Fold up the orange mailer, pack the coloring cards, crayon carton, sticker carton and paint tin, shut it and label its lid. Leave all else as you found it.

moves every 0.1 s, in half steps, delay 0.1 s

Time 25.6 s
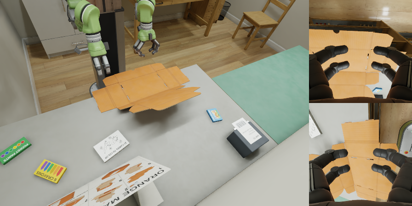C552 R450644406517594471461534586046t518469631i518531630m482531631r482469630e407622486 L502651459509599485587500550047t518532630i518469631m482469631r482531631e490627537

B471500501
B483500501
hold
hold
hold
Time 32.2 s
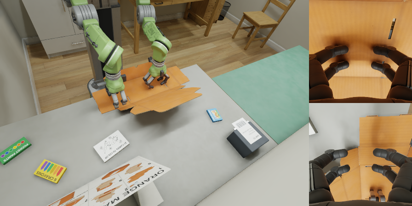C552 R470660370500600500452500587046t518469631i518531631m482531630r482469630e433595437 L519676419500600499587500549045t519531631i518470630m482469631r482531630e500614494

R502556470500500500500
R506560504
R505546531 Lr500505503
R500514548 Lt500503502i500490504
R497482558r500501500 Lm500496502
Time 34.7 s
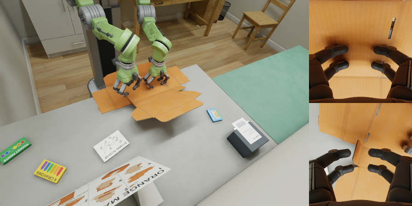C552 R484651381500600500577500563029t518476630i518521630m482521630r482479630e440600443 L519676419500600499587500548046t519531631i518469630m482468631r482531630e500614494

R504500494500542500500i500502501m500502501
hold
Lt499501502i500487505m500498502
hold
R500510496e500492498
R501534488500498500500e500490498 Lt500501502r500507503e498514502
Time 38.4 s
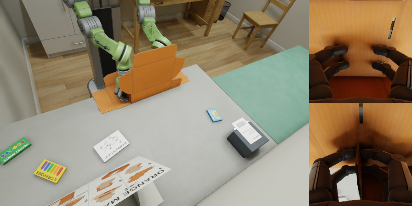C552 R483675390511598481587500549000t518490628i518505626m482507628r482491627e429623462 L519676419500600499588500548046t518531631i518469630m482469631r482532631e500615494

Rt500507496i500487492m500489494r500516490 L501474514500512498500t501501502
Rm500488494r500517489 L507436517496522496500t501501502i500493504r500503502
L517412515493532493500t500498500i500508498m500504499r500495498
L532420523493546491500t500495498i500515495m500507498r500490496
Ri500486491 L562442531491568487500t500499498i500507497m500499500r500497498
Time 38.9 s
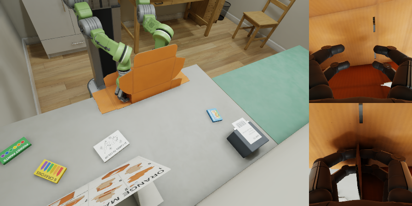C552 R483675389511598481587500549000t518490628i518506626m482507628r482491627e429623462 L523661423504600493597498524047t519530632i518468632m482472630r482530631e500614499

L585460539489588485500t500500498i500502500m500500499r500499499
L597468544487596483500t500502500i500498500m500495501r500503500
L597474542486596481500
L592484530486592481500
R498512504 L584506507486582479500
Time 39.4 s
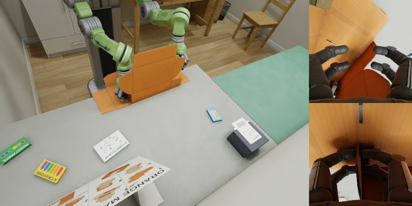C552 R483675389511598481587500549000t518490628i518506626m482507628r482491627e429623462 L548652432506597475580480443046t519531631i518469631m482469631r482531630e507615511

L573540472482566478500
L548566454482548480500
Rt500506497m500489494r500518488 L511574459485526487500
L478566480493510493500
L455546504498504498500
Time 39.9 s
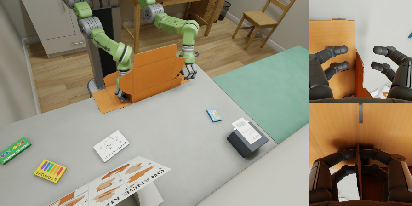C552 R483675389511598481587500549000t518490628i518506626m482507628r482491627e429623462 L558667424507592461548463421046t519531631i518469631m482469631r482531630e511620512

L446526524504500500500
L441514539514500501500
L437504539524500504500
L430500526530500504500
L423498506532500505500
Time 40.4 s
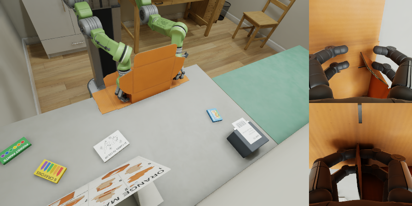C552 R483675389511598481587500550000t518490628i518505626m482507628r482491627e429623462 L541671432505597475549476416046t519531631i518469631m482469631r482532631e503622516

L423496486528500506500
L428496472520500504500
Rt500506498i500486490m500489495r500518487 L437498467510500503500
L462486479r500499500
L507454509502502500500
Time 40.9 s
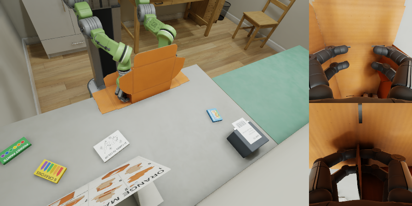C552 R483675389511598481587500549000t518490628i518506626m482507628r482491627e429623462 L525669427502599489550490414046t519531631i518469631m482469631r482531630e499617507

Rr500518486 L546426532t500497500i500505500m500505500r500496500
L559416541500500496500r500495500
L554424547499498494500t500495500i500505500m500505500r500495500
L535450561499498494500t500495500i500505500m500505500r500495500
L513480579500500494500m500504500
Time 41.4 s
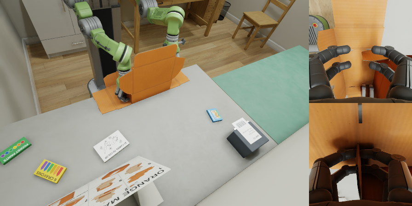C552 R483675389511598481587500549000t518490628i518506626m482507628r482491627e429623462 L537651439506599487549486414035t519526631i518475631m482474631r482525630e502613513

L492510600
L481532603t500501499i500503499m500503499r500497499
L481544585t500501500i500501500m500501500r500500501
L490556551t500500499i500502499m500502499r500498499
L503572510t500498500i500499500m500499500r500501500
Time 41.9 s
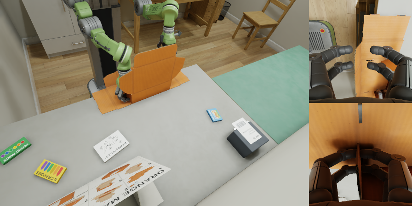C552 R483675389511598481587500549000t518490628i518506626m482507628r482491627e430623462 L534659461508599487549485414031t519525631i518478630m482478630r482522630e494621533

L514574477r500501500
L519562463504500502500m500499501
Rt500505499i500485489m500490496r500519485 L522544456506500504500
L525524446510500505500
L519506435511500507500
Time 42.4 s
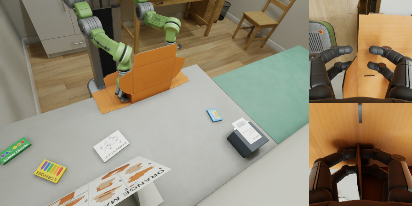C552 R483675389511598481587500549000t518491629i518506626m482507628r482491627e429623462 L539674451504600494549492413030t519523631i518477630m482476631r482523630e500622522

L506496428511500507500
Rr500518486 L488496431508500505500
L465496441
L446496453m500502499
Rr500519484 L438498469
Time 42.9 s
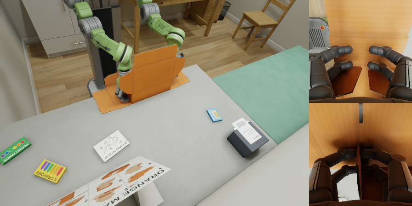C552 R483675389511598481587500549000t518491629i518506626m482507629r482491627e429623462 L533673434500600500549500413030t519523630i518477630m482477631r482523630e504616505

L440500479
L443500483
L468496493
L519488510
L558478521502496500500i500501500m500501500r500499500
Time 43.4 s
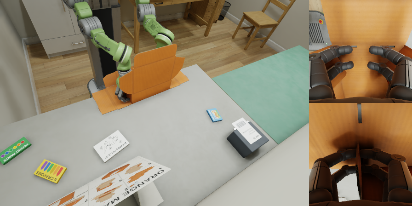C552 R483675389511598481587500550000t518490629i518506626m482507629r482491627e429623462 L523673430501600500549499413030t519523630i518477630m482478630r482523630e499616504

L568470526502490500500t500497499i500504499m500504499r500496499
L550456524500472500500t500495498i500507497m500507497r500493497
L514436521500438500500t500495498i500508497m500507497r500492497
L487430511500412500500t500501501i500498501m500497501r500502501
L476456498502404500500m500495503
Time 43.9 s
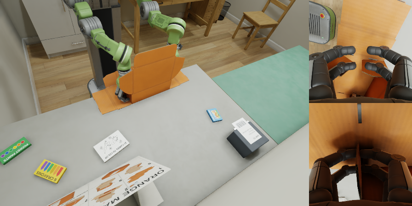C552 R483675389511598481587500549000t518490629i518506626m482507629r482491627e429623462 L534658437500600499581499442019t519518629i518484628m482484628r482516628e504613506

L473482490502402500500
Ri500485488m500491496r500519483 L473492484500402500500i500498501r500502501
L475494484500402500500
L475494484500402500500m500499500
L479496488500416500500
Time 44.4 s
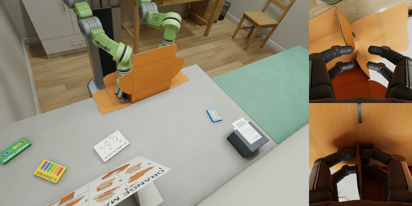C552 R483675389511598481587500549000t518490629i518506626m482507629r482491627e429623462 L527655433501600500595499531026t519521631i518479630m482479631r482521630e502615502

L488498495500456502500
L498498500500488502500
hold
hold
hold
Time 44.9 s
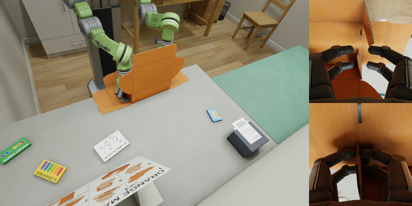C552 R483675389511598481587500549000t518490629i518506626m482507629r482491627e429623462 L526655432500600500587500550027t519521631i518479630m482479631r482521630e502615502

hold
L498500500
Rm500491497
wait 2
L521496518500498500500
L537498533500496500500
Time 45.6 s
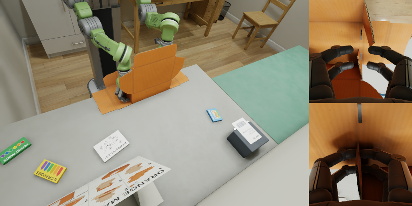C552 R483676389511598481587500549000t518490629i518506626m482507629r482492627e429623462 L526655432500600500587500550027t519521631i518479630m482479631r482521630e502615502

L528524524504496500500
L508548505508498503500
L486544481508500505500
L471528467506500504500t500497500i500503500m500503500r500497500
L480526470t500495500i500505500m500505500r500495500
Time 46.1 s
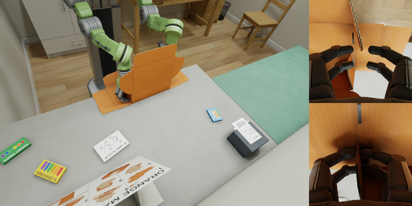C552 R483676389511598481587500549000t518490629i518506626m482507629r482492626e429623462 L529663433497600505586500551026t519521631i518479630m482479630r482521630e504616500

L498536480
L505524490500500500500t500496500i500504500m500504501r500496500
L502506498t500502500i500501500m500501500r500499500
Lt500499498i500504498m500504498r500496498
Lt500498499i500505498m500505498r500495498
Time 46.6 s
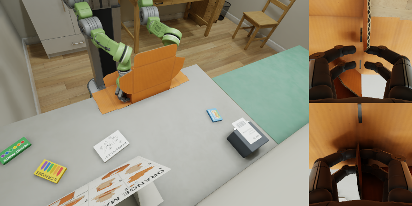C552 R483676389511598481587500549000t518490629i518506626m482507629r482492626e429623462 L528668429496600506586500551017t519517631i518484630m482484631r482516630e504617498

Lt500497499
Li500503499r500497499
Rt500504499r500519482 Lt500498500i500503500m500502500r500497500
Lt500498500m500502500
Lt500497500i500502500m500502500r500498500
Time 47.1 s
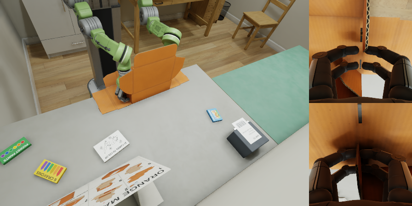C552 R483676389511598481587500549000t518490629i518506626m482507629r482492626e429623462 L528668429497600506586500551008t519514630i518490629m482490629r482510629e504617498

Rr500519483 Li500502500m500503500r500498500
Lt500497500i500502500r500497500
Li500503500m500503500
Lt500497499r500497499
Li500503499m500503499
Lt500497499i500503499m500503499r500497499
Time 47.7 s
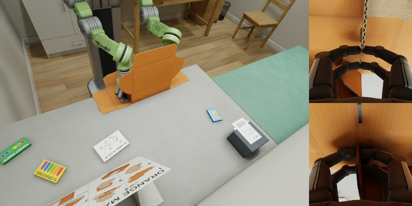C552 R483676389511598482587500549000t518490629i518506626m482507629r482492626e429623462 L528668429497600506586500551000t519509630i518494629m482494629r482506629e504617498

Li500504499m500504499r500496499
Lt500497499i500505498m500504498r500495498
hold
Lt500496498i500505497m500506497r500494497
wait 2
Lt500498499i500503499m500503499r500497499
L500500500t500501500i500501500m500500499r500499500
Li500499500m500499500r500501500
Lt500502500i500498500m500498500r500502500
Lt500502500i500497500m500498500r500503500
Lt500503500i500497500m500497500r500503500
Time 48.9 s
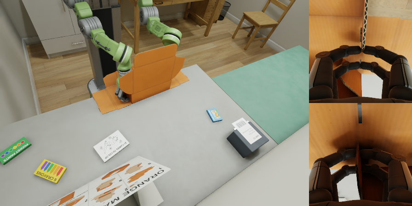C552 R483676389511598482587500549000t518490629i518506626m482507629r482492626e429623462 L528668429497600506586500551002t519511630i518493629m482493629r482507629e504617498

Lt500508500i500490500m500489500r500510500
Lt500510502i500488501m500484501r500512501
Lt500508501m500484501
Li500494501m500488501
Lt500500499m500493500
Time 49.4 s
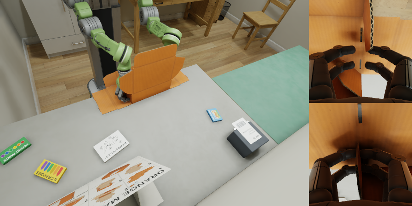C552 R483676389511598482587500549000t518490629i518506626m482507629r482492626e429623462 L528668429497600506586500551025t519522631i518481630m482477630r482520630e504617498

hold
L493484509498500498500m500499500
L484456521496500496500m500501500
L482452523496500498500m500503500
L489474513498500500500t500498499i500502499m500501499r500498499
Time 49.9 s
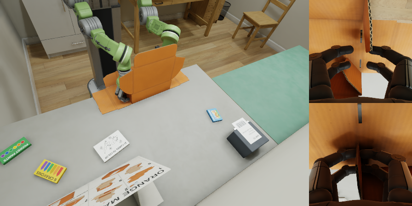C552 R483676389511598482587500549000t518490629i518506626m482507629r482492626e429623462 L526662432499600504586499551026t519522630i518479630m482473630r482521630e502617501

L498494504500500500500t500496499i500506498m500504499r500494498
Lt500495498i500507497m500506498r500493497
Li500505498r500495498
Rt500503500i500485489 Lt500503501i500495502m500503501r500505502
hold
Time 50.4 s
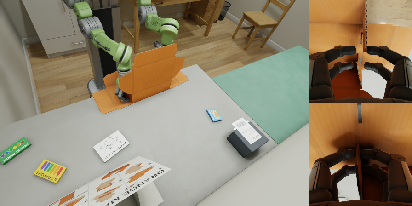C552 R483676389511598482587500549000t518490629i518506626m482507629r482492626e429623462 L525661433499600503586500551016t519517629i518485628m482478629r482515628e502617502

hold
Lm500500501
hold
L500500500
L502512496502500500500
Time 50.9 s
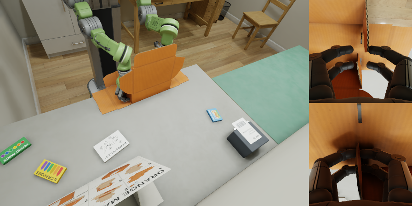C552 R483676389511598482587500549000t518490629i518506626m482507629r482492626e429623462 L525661433498600503586500551026t519521630i518479630m482479631r482521631e502617501

L505526492504500502500t500497500i500501500m500502500r500498500
L509532489t500494500i500505500m500505500r500495500
L509532489502500502500
L504520494i500505500m500505500r500495500
Lt500501500i500502499m500502499r500498499
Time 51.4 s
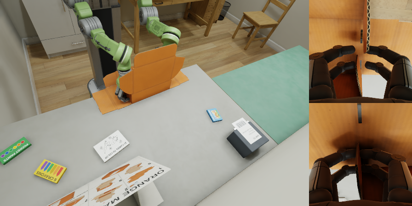C552 R483676389511598482587500549000t518490629i518506626m482507629r482492626e429623462 L527668430496600506586500551016t519516630i518483630m482484631r482516631e504617498

L500500502t500498498i500505497m500505497r500495497
Lt500495497i500509495m500509495r500491495
Lt500494497i500509496m500510496r500491496
Lt500495498r500493497
Lt500496499i500505499m500506498r500495499
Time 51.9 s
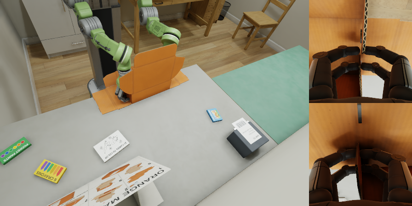C552 R483676389511598482587500549000t518490629i518506626m482507629r482492626e429623462 L527669430497600506586500551002t519511627i518493626m482492627r482508627e503618499

Lt500496500m500506498r500495499
Li500504500r500494499
Lr500494498
Li500504498r500494497
R493510507500502500500 L500500500502502500500m500507497
R489508513500506500500 L502500498502506500500m500507496e502488494
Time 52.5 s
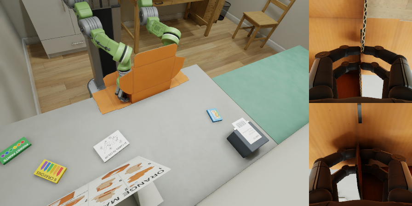C552 R483676389511598481587500549000t518490629i518506626m482507630r482492626e429623462 L527668430497600506586500551000t519509629i518494627m482492628r482507628e504617498

R489508513502506502500e495506508 L502500498500506500500e502486496
R493510509m500490495e500506502 Le500494498
Re500506502
R498512506
hold
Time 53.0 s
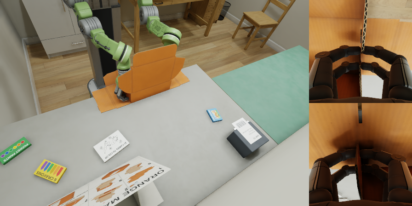C552 R482676390510598481589500546000t518490629i518506626m482507630r482492626e429624463 L528668430497600506587500549000t519509629i518494627m482492628r482507628e504616498

R496512506500500500500
hold
hold
L497512492496500498500
L494522481490500495500
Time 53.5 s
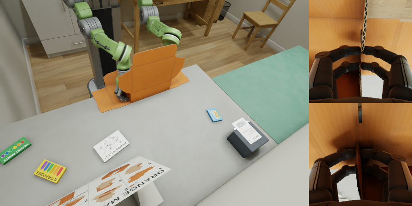C552 R482676390510598481589500546000t518490629i518506626m482507630r482492626e429624463 L528668429497600506587500549000t519509629i518494627m482492628r482508628e504616498

L488528481489500493500m500506498
L485532485489500493500r500492496
L485534489490502495500m500505498r500492496
L487536493492502497500m500506497
L490538497
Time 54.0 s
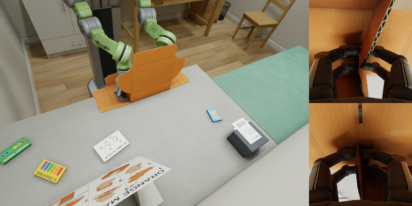C552 R482676390510598481589500546000t518490629i518506626m482507630r482492626e429624463 L525675425503600496587499549002t519510629i518492628m482491628r482510628e500621501

L494536501496500498500
L496530504487500493500i500505498r500492497
L496526504479500488500
L496526506485500491500
hold
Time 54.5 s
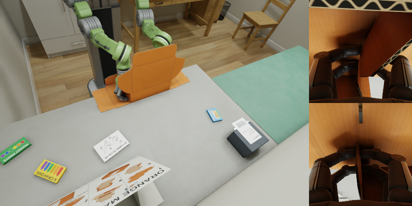C552 R482676391510598481589500546000t518490629i518506626m482507630r482492626e429624463 L525677424510598484587499549001t519510625i518493625m482491629r482510630e498626507

hold
R500506502i500489492m500492496r500515488
R500500500t500501500i500496498m500497499r500506497
Rt500499500i500501500m500501500r500500501
R500494500r500499500
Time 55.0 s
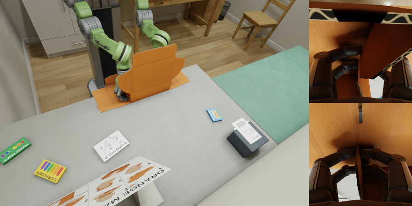C552 R482675391510598482589500546000t518490630i518506626m482507630r482492627e429624462 L525677424510598483587499549001t519510625i518493625m482491629r482510630e498626507

R498468504t500498500i500502500m500502500r500498500
R495436510t500497500i500502500m500502500r500497500
R491406515t500493501i500507501m500507500r500493500
R484396521502492502500t500498500i500504502m500505500r500497501
R464426523501458510500t500494500i500509502m500509500r500492502
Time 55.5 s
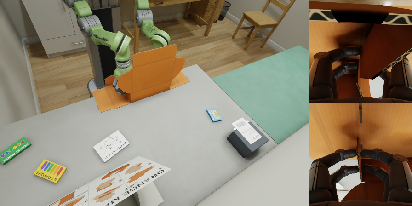C552 R480659393510598481588500547010t518484630i518510627m482512630r482487627e428621463 L525677424510598483587499549001t519510625i518493625m482491629r482510630e498626507

R442466523501422516500t500494501i500510503m500509501r500491503
R432488522500406520500t500494500i500510502r500493502
R432492522500402520500t500497501i500506502r500496502
R436502525498402520500t500499500i500503501m500502500r500498501
R440514525497404518500t500499500
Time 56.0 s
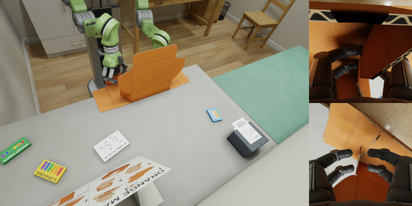C552 R464651400508599487531510595028t518478631i518522630m482522631r482478630e419619469 L525677424510598483587499549001t519510625i518493625m482491629r482510630e498626507

R442520527495404516500
R444526525495410514500
R462546519497436510500
R481564510500464506500
R496578502500486502500
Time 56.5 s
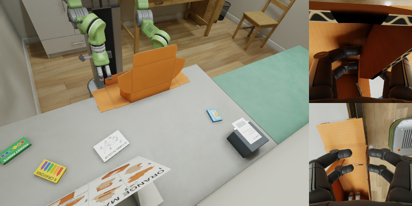C552 R451660407507599488456514589029t518477630i518522630m482522631r482477631e411623479 L525677424510598483587499549001t519510625i518493625m482491629r482510630e498626507

R504578494500496500500
R516554477504500502500
R528526456508502505500
R541510445513502507500
R550504448515500507500
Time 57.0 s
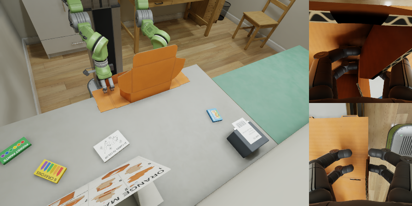C552 R454674401504600493453508588029t518477630i518522630m482523631r482477631e417623469 L525677424510598483587499549001t519510625i518493625m482491629r482510630e498627507

R561498465510500505500
R569496486504500502500
R572496506
R568498522
R560498527
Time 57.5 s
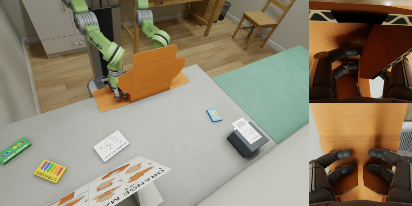C552 R472674397500600500452500588029t518477630i518522630m482523631r482477631e429616460 L525677424510598483587499549001t519510625i518493625m482491629r482510630e497627507

R544496524
R498488498500500500500 L496528504
R454480474r500499500
R458484476
hold
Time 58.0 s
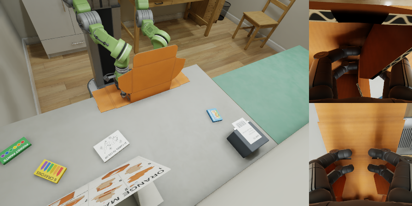C552 R473671397501600500452501588029t518477630i518522630m482522631r482477631e428615459 L525677424510598483587500549001t519510625i518493625m482491629r482510630e498626507

R498502500
hold
R494500498500504500500t500498500i500503500m500503500r500497500
R459488491494520496500m500504500
R421476485487542491500m500503500r500498500
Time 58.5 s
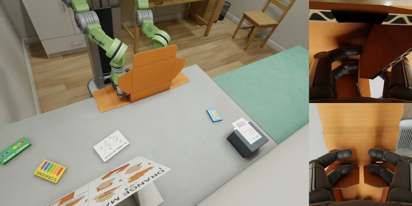C552 R470670396501600499455501589032t518476630i518523630m482524631r482476631e425617461 L525677424510598483587500549001t519510625i518493625m482491629r482510630e497626507

R406478494481564484500m500501500
R407488508478580480500
R416502521476590480500
R425512528474598478500
R431518532474600476500
